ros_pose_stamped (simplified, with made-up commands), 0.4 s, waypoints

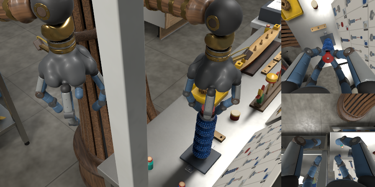R 548 -298 296, -1 0 -100, 39 92 0, 75, tips 0 -47 179, 48 0 179, 0 47 179, -48 0 179. L 657 44 229, 0 0 -100, 66 75 0, 30, tips 0 24 178, 25 0 178, 1 -26 178, -25 0 178. Base. Camera 1134 -376 832, -68 30 -66, 43 90 -3
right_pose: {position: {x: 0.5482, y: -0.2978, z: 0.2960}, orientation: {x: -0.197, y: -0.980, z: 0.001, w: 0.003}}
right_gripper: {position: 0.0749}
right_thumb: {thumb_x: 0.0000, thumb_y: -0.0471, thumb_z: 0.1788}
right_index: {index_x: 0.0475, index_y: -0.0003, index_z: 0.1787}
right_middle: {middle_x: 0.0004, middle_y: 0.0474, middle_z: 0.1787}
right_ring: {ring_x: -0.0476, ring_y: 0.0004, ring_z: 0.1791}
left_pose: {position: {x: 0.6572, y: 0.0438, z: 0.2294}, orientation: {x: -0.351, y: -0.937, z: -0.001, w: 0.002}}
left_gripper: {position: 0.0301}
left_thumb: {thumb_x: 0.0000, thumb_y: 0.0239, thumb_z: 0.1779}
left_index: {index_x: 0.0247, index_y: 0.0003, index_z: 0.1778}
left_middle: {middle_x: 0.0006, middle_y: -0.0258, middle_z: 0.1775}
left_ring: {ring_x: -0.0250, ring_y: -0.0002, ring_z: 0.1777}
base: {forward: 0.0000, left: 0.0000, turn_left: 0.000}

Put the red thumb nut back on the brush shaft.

right_pose: {position: {x: 0.5484, y: -0.2979, z: 0.2958}, orientation: {x: -0.197, y: -0.980, z: 0.001, w: 0.003}}
right_gripper: {position: 0.0752}
right_thumb: {thumb_x: 0.0000, thumb_y: -0.0469, thumb_z: 0.1782}
right_index: {index_x: 0.0471, index_y: 0.0002, index_z: 0.1783}
right_middle: {middle_x: 0.0000, middle_y: 0.0482, middle_z: 0.1784}
right_ring: {ring_x: -0.0475, ring_y: 0.0005, ring_z: 0.1790}
left_pose: {position: {x: 0.6566, y: 0.0422, z: 0.2279}, orientation: {x: -0.330, y: -0.944, z: 0.000, w: 0.001}}
left_gripper: {position: 0.0320}
left_thumb: {thumb_x: 0.0000, thumb_y: 0.0249, thumb_z: 0.1779}
left_index: {index_x: 0.0265, index_y: -0.0002, index_z: 0.1782}
left_middle: {middle_x: 0.0002, middle_y: -0.0271, middle_z: 0.1778}
left_ring: {ring_x: -0.0261, ring_y: -0.0005, ring_z: 0.1779}
base: {forward: -0.0001, left: -0.0001, turn_left: 0.000}
